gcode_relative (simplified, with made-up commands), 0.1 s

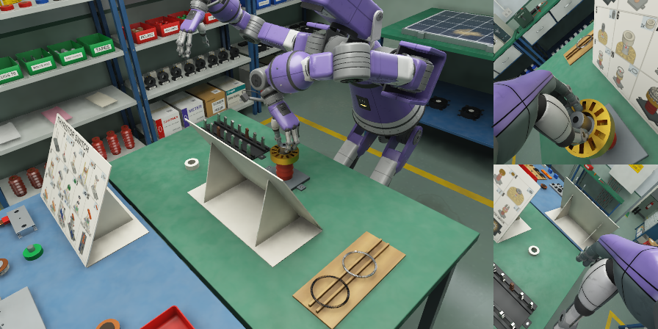R 445 -466 337, 0 0 -100, 97 25 0, 96, tips 15 -12 123, 21 106 124, 4 106 125, -13 107 122. L 460 5 133, -2 0 -100, -5 -100 0, 27, tips 16 -26 125, 24 -68 125, 6 -68 126, -10 -41 66. Base. Camera 1175 740 794, -49 -65 -58, -76 64 -7

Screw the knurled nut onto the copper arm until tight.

T2 G91 G1 X0.0 Y0.0 Z0.0 A0.0 B0.0 C-0.4 S18.7
T2 M100 (index) 0.0 2.2 0.0
T2 M100 (middle) 0.0 3.0 0.1
